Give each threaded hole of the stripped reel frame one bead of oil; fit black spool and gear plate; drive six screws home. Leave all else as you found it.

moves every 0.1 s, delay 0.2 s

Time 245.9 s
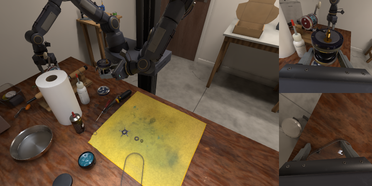C544 R357651452500600501600500508088e395549505 L454621412410534526528500596069e544541432

hold
hold
hold
R501491500
R501483500499499500491
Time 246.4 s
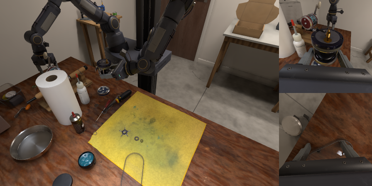C544 R357651451499600501599500512088e394549505 L454621412410534526528500596069e544541432

R503479500500495500500
R506481499500490500475
R510486497500484500500
R512492497500480500482
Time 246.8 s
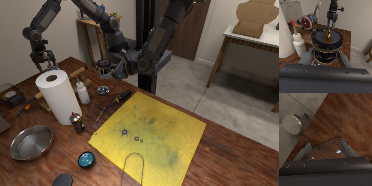C544 R357646451499600500599500515079e396547507 L454621412410534526528500596069e544541432

R513495497500479500500
R514495496500478500482
R514495496500478500500
R514495496500478499482
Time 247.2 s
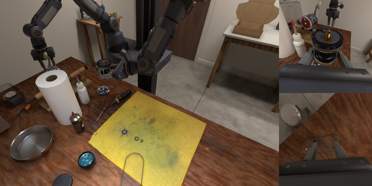C544 R362641449499600500591501542048e397545509 L454621412410534526528500596069e544541432

R513495496500478500500
R512495496500479500500
R508497498500487500500
hold
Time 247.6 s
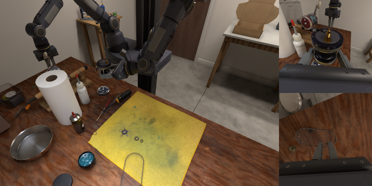C544 R367640447500600500572500569016e397544510 L454621412410534526528500596069e544541432

R501499501
R501499501500500500500
R501502501
R501515500500499500500
R500527500
